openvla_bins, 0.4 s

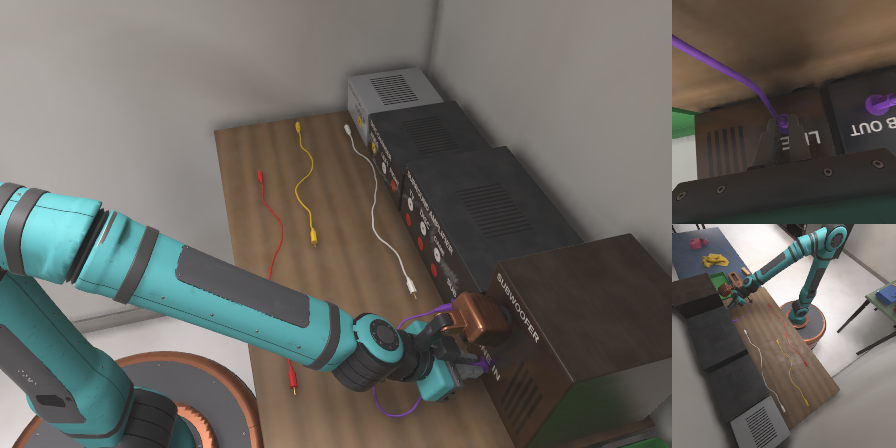R 218 228 808, 80 24 55, -25 -70 67, 12. Camera 1580, 0 -69 -72

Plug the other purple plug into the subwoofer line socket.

125 130 129 127 129 128 62
